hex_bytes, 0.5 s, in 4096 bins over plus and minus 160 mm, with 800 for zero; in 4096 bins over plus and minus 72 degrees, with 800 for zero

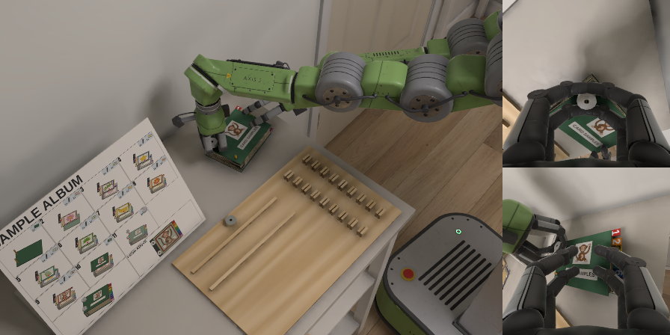R -10 1166 1031, -84 54 -11, 28 60 75, 22, tips 18 -19 147, 18 19 146, -18 18 146, -18 -19 146. L -113 1194 954, 0 100 0, -29 0 96, 0, tips 19 5 130, 18 -3 130, -18 -5 131, -18 4 131. Base. Camera 1236, -1 80 59, 100 1 0

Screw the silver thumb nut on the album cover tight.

800800800800800800D3B80080080080080080080082180480080080080380782B800800800FFF80080D80D8007F481A8007F481080080E80F800800800
